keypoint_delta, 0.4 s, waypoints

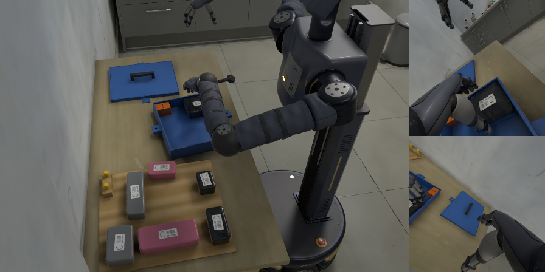R -13 777 1525, 0 100 0, -99 0 -17, 96, tips 15 -12 123, 21 106 124, 4 106 125, -13 107 122, -28 104 102. L -22 958 1242, -7 98 18, 33 20 -92, 87, tips 15 10 124, 21 -92 126, 4 -93 126, -13 -92 121, -28 -96 106. Base. Camera 1040, 0 69 73, 100 0 0

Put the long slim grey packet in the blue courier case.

R500499499500501500500501500t500500500 L460487412516495507474506466t500490503i500502500m500505500r500503500l501505502 B500500500
